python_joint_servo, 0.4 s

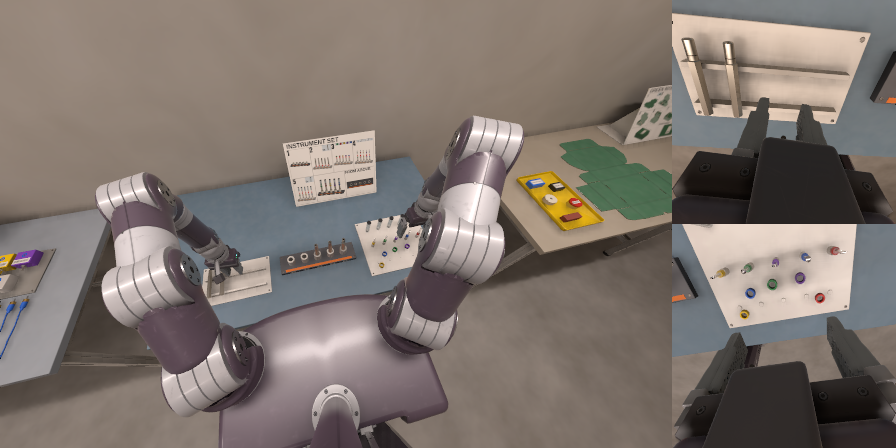R joints 34 26 31 100 0 23 -34, 358 -386 189, -1 0 -100, 2 -100 0, 94. L joints 16 47 25 99 1 11 -23, 395 284 91, -3 -1 -100, -10 -100 2, 34. Torso joints 853. Base. Camera 10 -17 888, 53 -12 -84, -23 -97 0
right.servo_j([0.585, 0.449, 0.544, 1.753, 0.001, 0.401, -0.602])
right.gripper.move(0.094)
left.servo_j([0.282, 0.814, 0.428, 1.735, 0.024, 0.200, -0.401])
left.gripper.move(0.034)
torso.move(0.853)
base.move(0.000, 0.000, 0.000)

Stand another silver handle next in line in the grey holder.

right.servo_j([0.586, 0.451, 0.544, 1.752, 0.000, 0.402, -0.601])
left.servo_j([0.383, 1.043, 0.288, 1.445, -0.140, 0.630, -0.269])
